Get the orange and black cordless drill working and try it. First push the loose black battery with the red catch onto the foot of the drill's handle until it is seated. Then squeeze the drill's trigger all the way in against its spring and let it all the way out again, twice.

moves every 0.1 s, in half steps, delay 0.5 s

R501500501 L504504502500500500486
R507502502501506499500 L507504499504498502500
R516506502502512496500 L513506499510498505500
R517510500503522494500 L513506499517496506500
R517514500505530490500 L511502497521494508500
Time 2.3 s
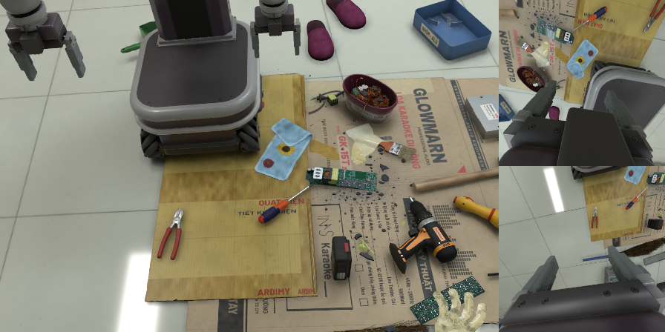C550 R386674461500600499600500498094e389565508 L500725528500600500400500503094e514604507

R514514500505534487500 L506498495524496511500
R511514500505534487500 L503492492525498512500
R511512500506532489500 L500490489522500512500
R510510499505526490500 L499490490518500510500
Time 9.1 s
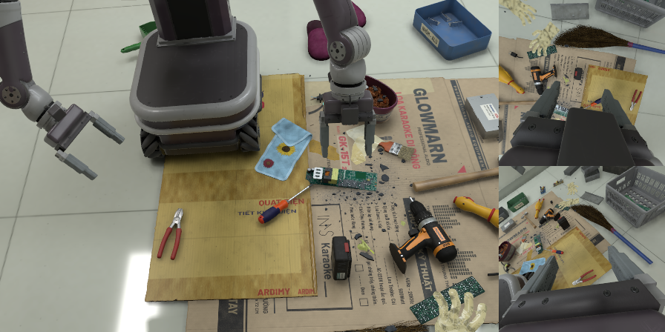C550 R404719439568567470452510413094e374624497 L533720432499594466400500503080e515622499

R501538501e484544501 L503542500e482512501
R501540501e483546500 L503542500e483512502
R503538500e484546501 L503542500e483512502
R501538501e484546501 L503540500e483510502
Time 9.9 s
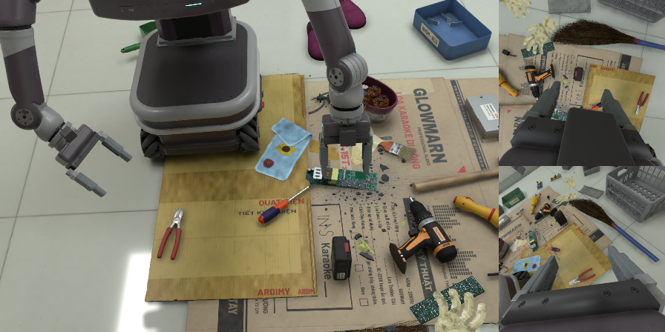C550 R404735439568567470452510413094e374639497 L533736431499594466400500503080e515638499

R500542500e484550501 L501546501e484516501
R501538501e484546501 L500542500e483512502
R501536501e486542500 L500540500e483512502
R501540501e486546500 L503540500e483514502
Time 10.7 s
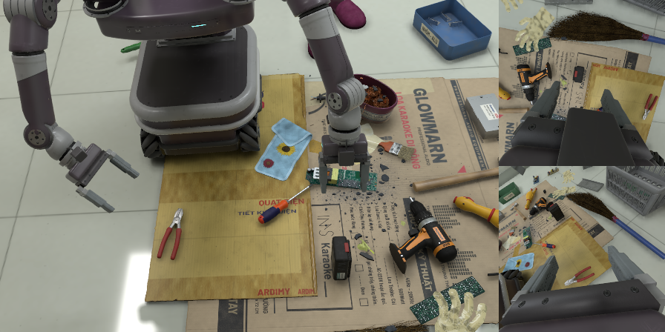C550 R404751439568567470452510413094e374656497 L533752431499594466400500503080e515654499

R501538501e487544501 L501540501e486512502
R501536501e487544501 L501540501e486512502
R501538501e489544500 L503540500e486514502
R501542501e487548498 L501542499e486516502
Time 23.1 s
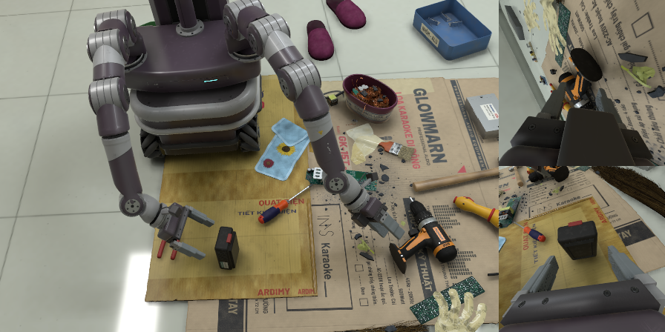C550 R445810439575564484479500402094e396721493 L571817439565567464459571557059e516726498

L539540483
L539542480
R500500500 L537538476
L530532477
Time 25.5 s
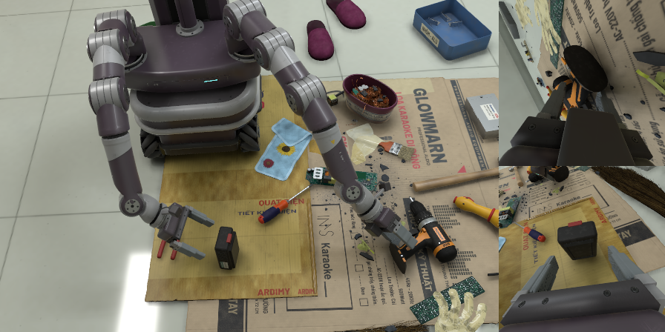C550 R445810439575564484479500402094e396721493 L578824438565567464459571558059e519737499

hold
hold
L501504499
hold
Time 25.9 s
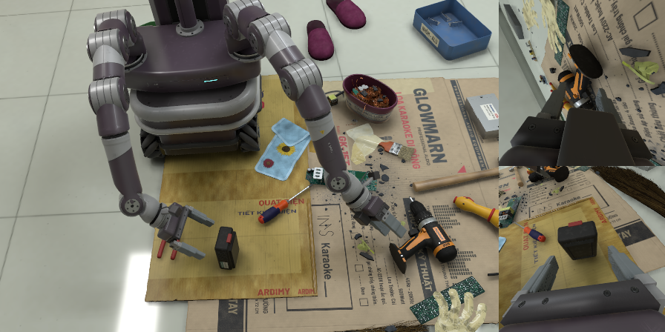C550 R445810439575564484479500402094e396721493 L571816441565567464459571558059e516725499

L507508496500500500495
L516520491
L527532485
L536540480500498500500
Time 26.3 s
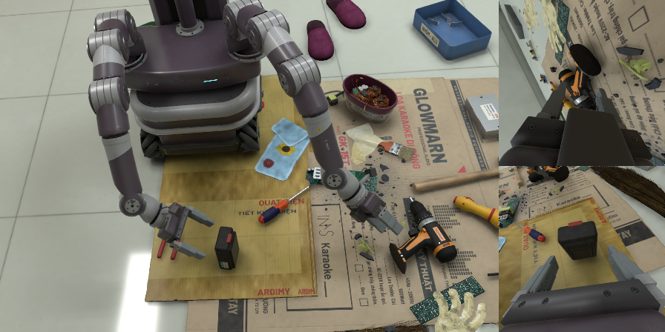C550 R445810439575564484479500402094e396721493 L570815442565567465459570558059e515723498

L539544477
L539544474
L535536476
L527528480
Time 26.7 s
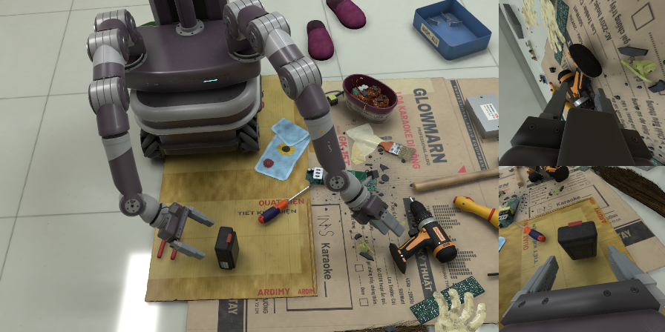C550 R445809439575564484479500402094e396721493 L572818441565567465459570558054e516725498

L519520485
hold
hold
hold
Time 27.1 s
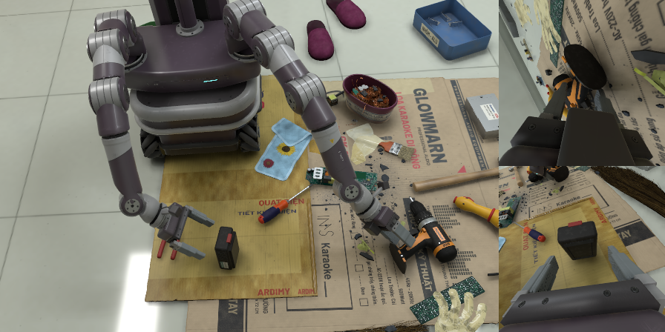C550 R445810439575564484479500402094e396721493 L580826437566567465458570558054e519739499

L506508492500500500460
L506508492500500500460
L504510496500500500462
hold
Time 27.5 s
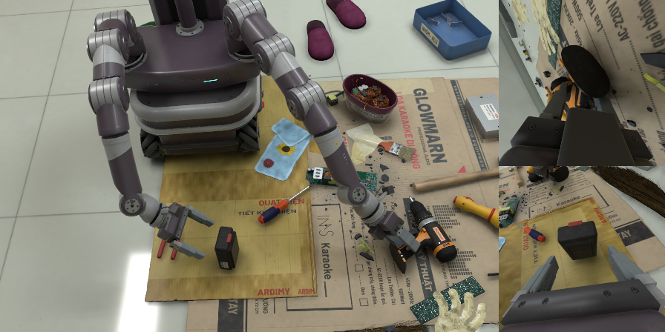C550 R445809439575564484479500402094e396721493 L582828435566567465459570558053e519747501

hold
hold
hold
hold
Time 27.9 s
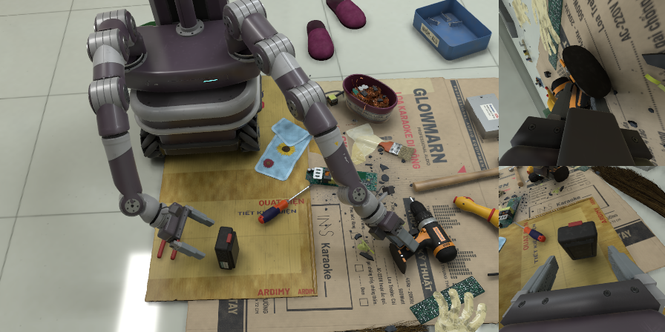C550 R445809439575564484479500402094e396721493 L582828435566567465459571557039e519748501

L503506503
L498504513
L495502524503500500500
L492500532
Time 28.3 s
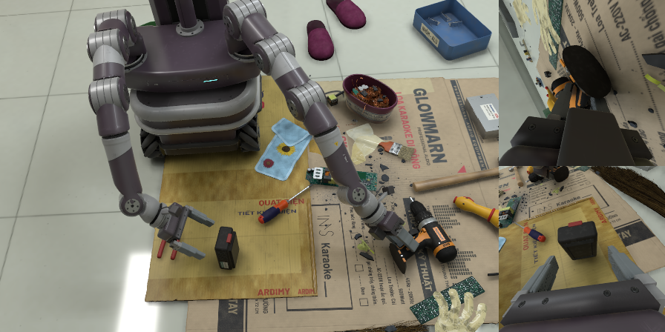C550 R445809439575564484479500402094e396721493 L582828435566567465459571557039e519747501

L492502532
L492504529
L494506522
L497506517501498501519
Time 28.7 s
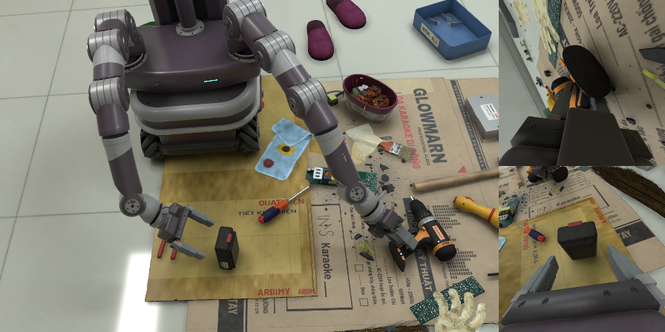C550 R445810439575564484479500402094e397721493 L582828437566566464459571557039e520745501

L498506510
hold
hold
hold
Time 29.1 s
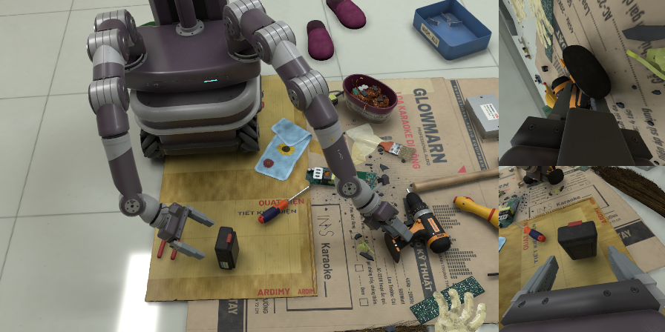C550 R445810439575564484479500402094e396721493 L580828444566566464460571558039e521739502

L496502501
L491496505506498503500
L487490504511498503500
L489488500517496503500
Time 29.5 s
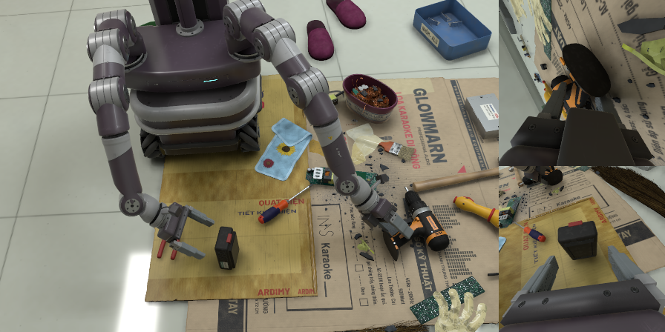C550 R445809439575564484479500402094e396721493 L579828446566567465459571558057e521737502

L494494497524494505500
L502500496525492506500
L503504494521494505500
L500506494515496505500
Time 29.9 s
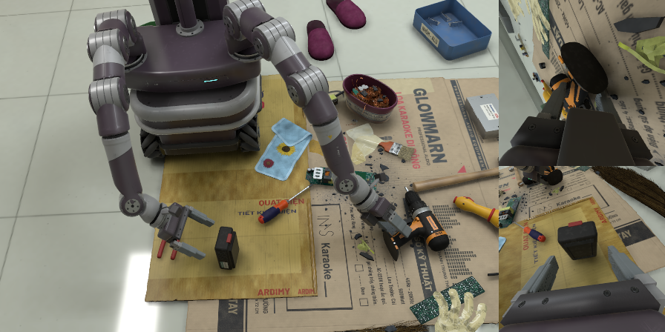C550 R445810439575564484479500402094e397721493 L578827447565568467458569559058e520736502

hold
hold
hold
hold
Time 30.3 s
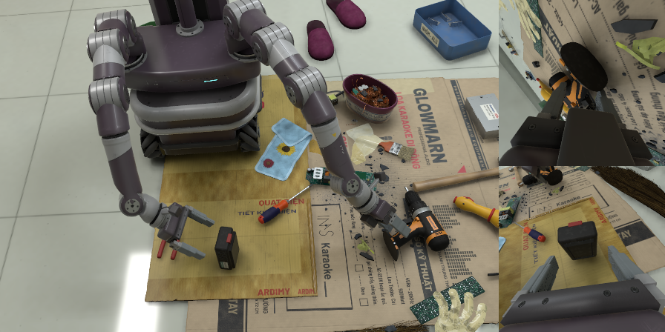C550 R445810439575564484479500402094e396721493 L577825447564575482453556568058e519734498

L510510490500502500496
L517518486
L522524485499504501500
L519522485
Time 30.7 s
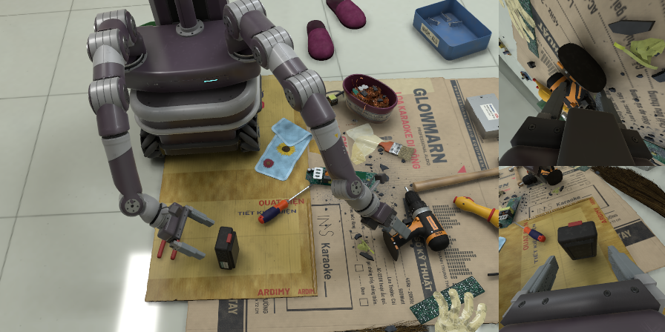C550 R445810439575564484479500402094e396721493 L577825447563576485452554569058e518735498

L513516488
hold
hold
hold
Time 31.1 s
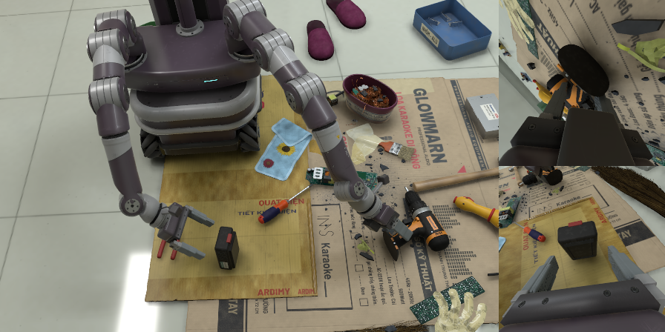C550 R445810439575564484479500402094e396721493 L580828445563576484453554570054e519740499

hold
L504506493500500500460
L504506493500500500460
L504506493500500500460
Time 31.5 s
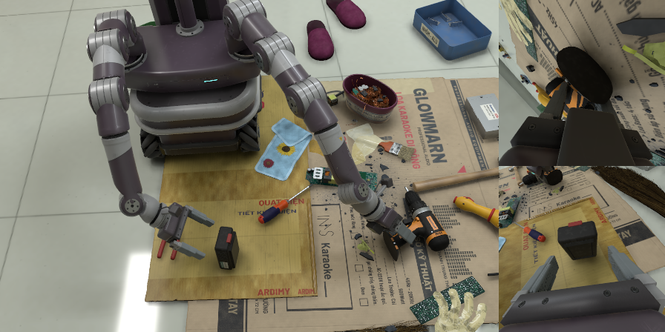C550 R445809439575564484479500402094e396721493 L581829444563576483453554570054e520743500

L503506494500500500490
L503506494500500500490
L503506494500500500490
hold
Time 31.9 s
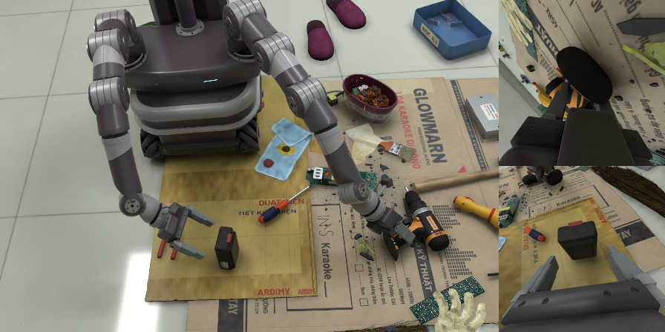C550 R445810439575564484479500402094e396721493 L581829444563576483453554570040e520743500

hold
hold
hold
L503496503505498506500
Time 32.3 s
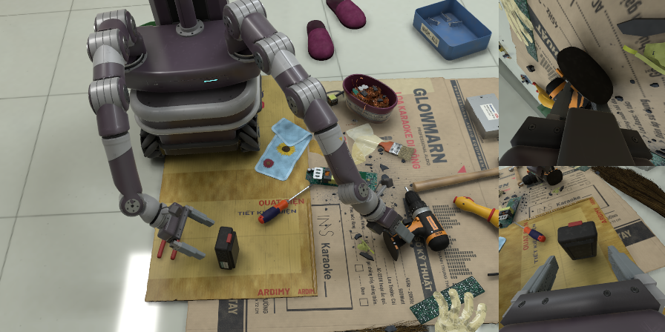C550 R445810439575564484479500402094e396721493 L581829444563576483453554570040e520744500

L503486511511496514500
L500470517514492520500
L491456517515492522500
L479438504507496510500
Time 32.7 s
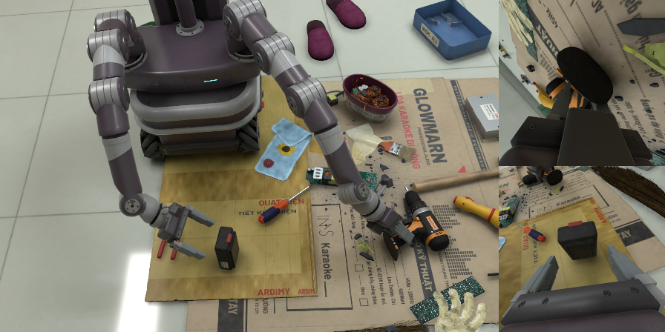C550 R445810439575564484479500402094e396721493 L581829444563576483453554570040e520744500

L466428491496502498500
L438440484495504494500
L413456480497504497500
L397474476499506499500
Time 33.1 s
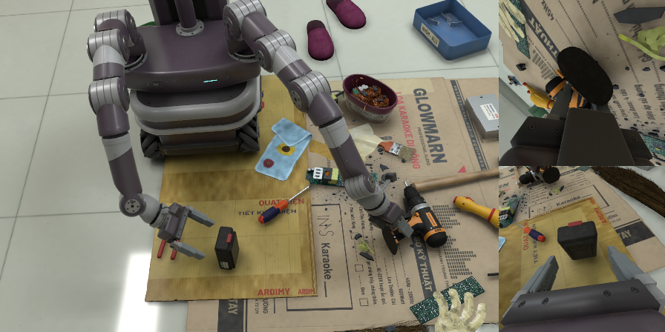C550 R445810439575564484479500402094e396721493 L580826448553584491444543571040e522738500

L392486476500508500500
L389496476500510500500
L388496474500510500500
L388494474501510499500
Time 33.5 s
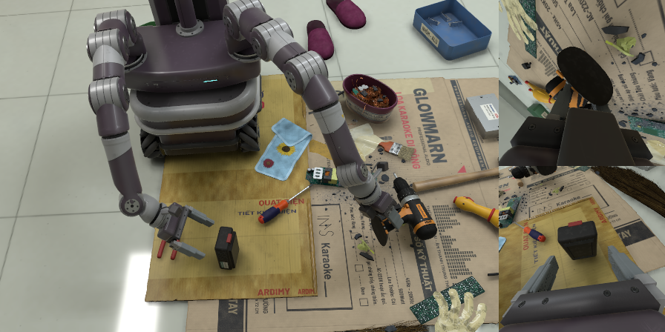C550 R445810439575564484479500402094e396721493 L566813447550586489444542571040e517717497

L386496476501508499500
L388494474499508499500
L390496477499508499500
L411496482499508499500
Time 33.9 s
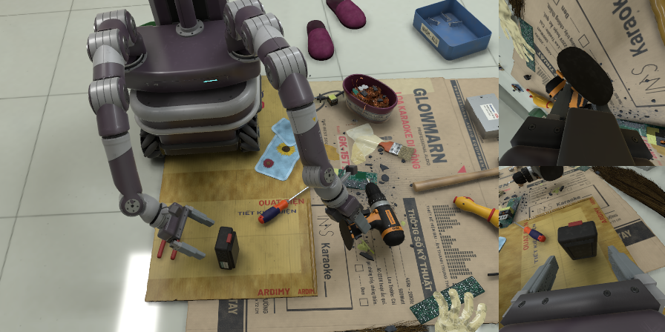C550 R445810439575564484479500402094e396721493 L546813444548587486446542573040e508712494

L437494485
L466494491500504497500
L487494493
hold
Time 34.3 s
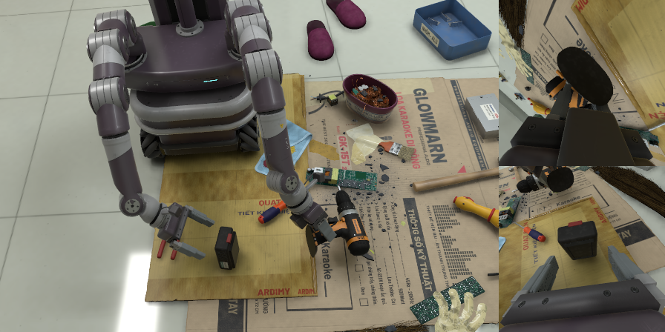C550 R445810439575564484479500402094e396721493 L520813439546587483450541576040e490710491

L500494497502500496500
hold
L500496500503500494500
L500496500
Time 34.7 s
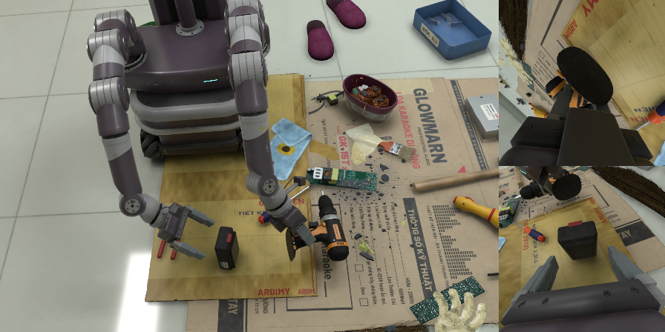C550 R445810439575564484479500402094e396721493 L512813438545588482451541577040e485709491

hold
hold
hold
hold
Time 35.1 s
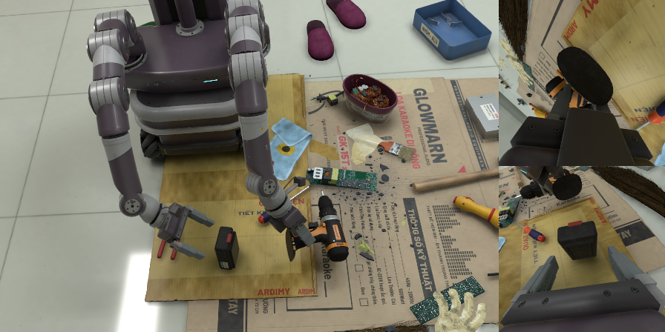C550 R445810439575564484479500402094e396721493 L512813437545587482452541577040e485710491

L499494501
hold
hold
hold
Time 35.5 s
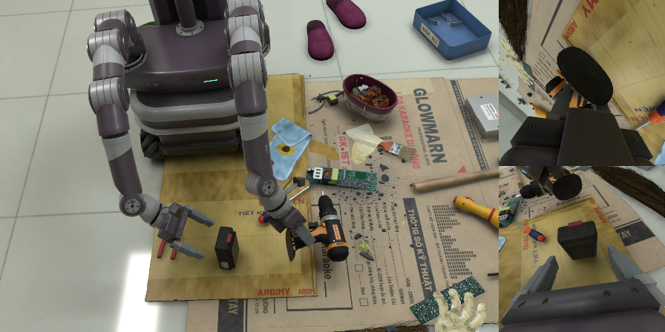C550 R445810439575564484479500402094e396721493 L512813437545587482452541578040e485710491

L499508501
L496520501501502499500
L492532500503504503500
L490536498
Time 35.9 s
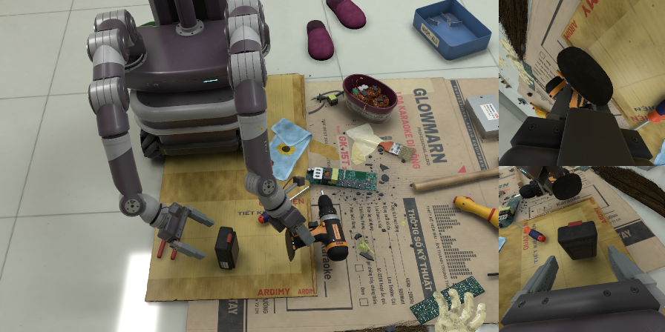C550 R445810439575564484479500402094e396721493 L512812437545587482452541578040e485709491

L490538501500502494500
L490534501499502487500
L493528501498502477500
L494522503495500472500
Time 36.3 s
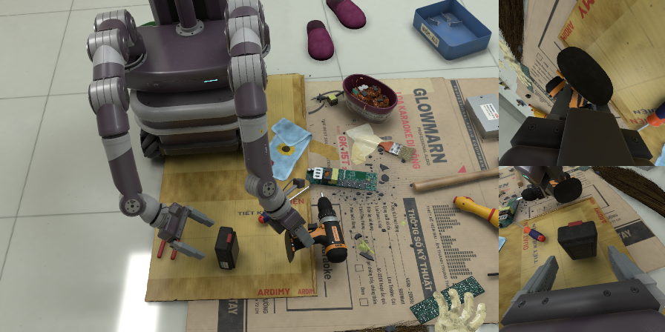C550 R445810439575564484479500402094e396721493 L511817437543588482452540578040e485712490

L497512500495500474500
L499510499495500486518
L499506499496500493500
hold
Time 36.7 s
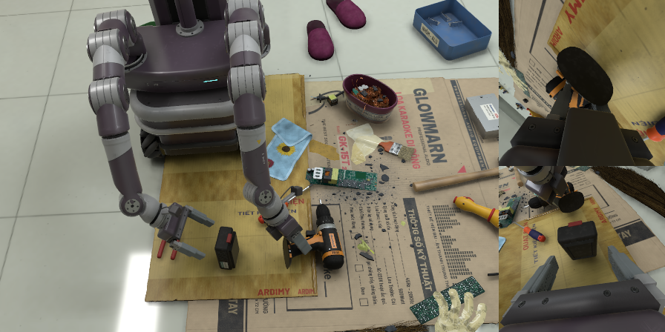C550 R445810439575564484479500402094e396721493 L509824438546586481455542579040e483718489

hold
L499502501
L496496504503504506500
L493488504504506516500
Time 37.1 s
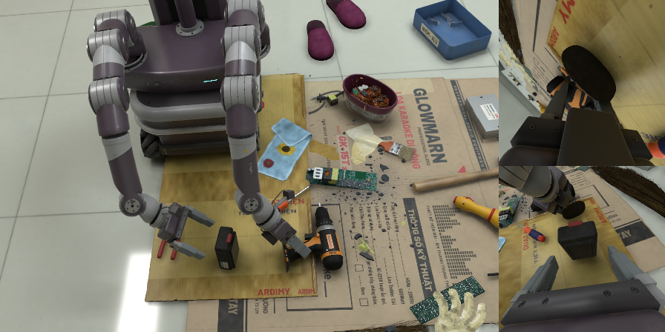C550 R445809439575564484479500402094e396721493 L509827437557579477461551577058e478726489

L493490504505508526500
L496496504506510533500
L501502501507512537500
L503508500507512537500
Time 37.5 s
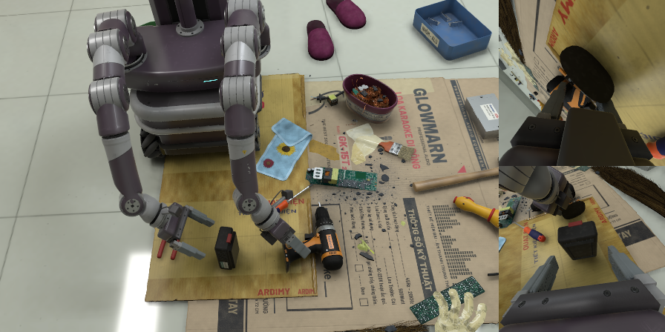C550 R445810439575564484479500402094e397721493 L508827438558578477461551577058e477726490

L503510497507512537500
L504508499507512537500
L506506497507512537500
L504506496506512536500
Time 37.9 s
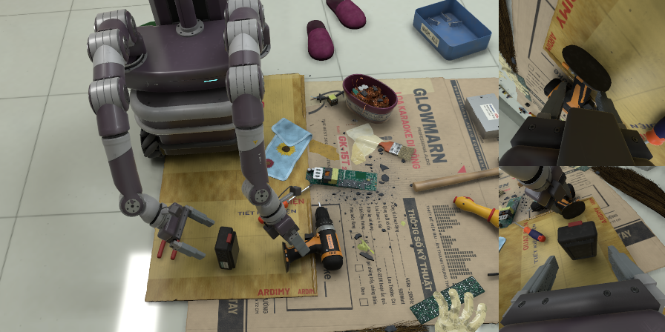C550 R445810439575564484479500402094e397721493 L507825439540588477458540581058e482718490

L502506496503510530500
L500504497502508523500
hold
L499502499500502506500
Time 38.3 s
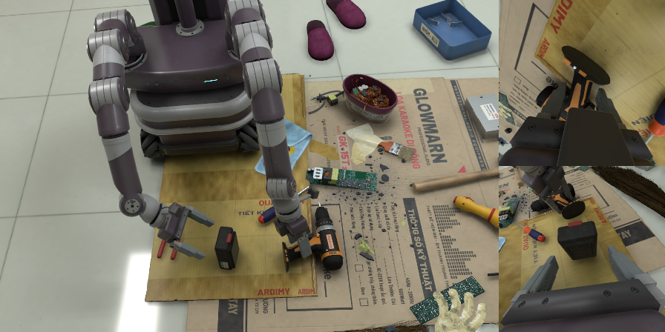C550 R445810439575564484479500402094e397721493 L508826439515597479456525586058e493716490

hold
hold
L501502501
hold
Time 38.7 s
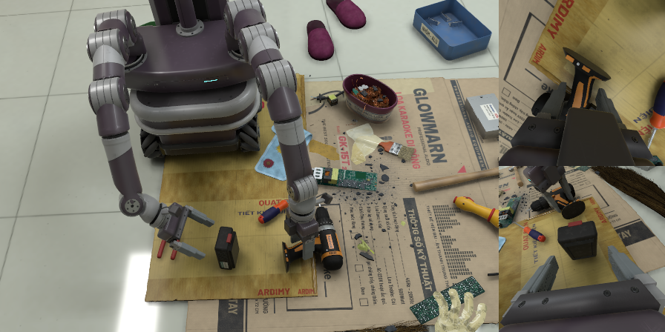C550 R445810439575564484479500402094e396721493 L509827438496598482458515590058e501718491

R509504497 L501504499
R524512496 L500506497
R537522495500500503500 L500510497501502499500
R543530493 L499512499
